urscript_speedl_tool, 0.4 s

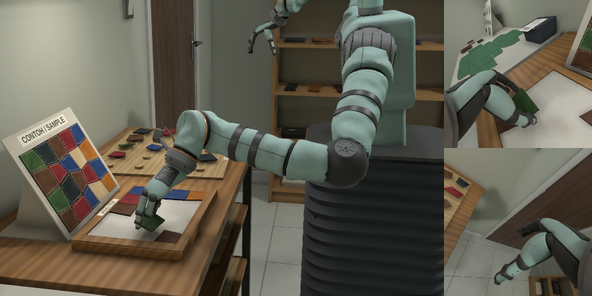R 140 211 1776, 0 100 0, -81 0 59, 81, tips 13 -10 103, 18 89 104, 3 90 105. L -150 430 902, -34 93 14, 33 -2 94, 36, tips 13 -4 105, 13 -68 105, 6 -37 54. Base. Camera 486, 0 30 95, 100 0 0

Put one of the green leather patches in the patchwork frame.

speedl(in_tool([0.000, 0.000, 0.000, 0.00, 0.00, 0.00]), a=5) # right
rq_move(0) # right
set_thumb([0.000, 0.000, 0.000]) # right
set_index([0.000, 0.000, 0.000]) # right
set_middle([0.000, 0.000, 0.000]) # right
speedl(in_tool([-0.015, -0.019, 0.014, 0.03, 0.00, -0.10]), a=5) # left
rq_move(190) # left
set_thumb([0.000, 0.000, 0.000]) # left
set_index([0.000, 0.000, 0.000]) # left
set_middle([0.000, 0.000, 0.000]) # left
set_base([0.000, 0.000, 0.000])
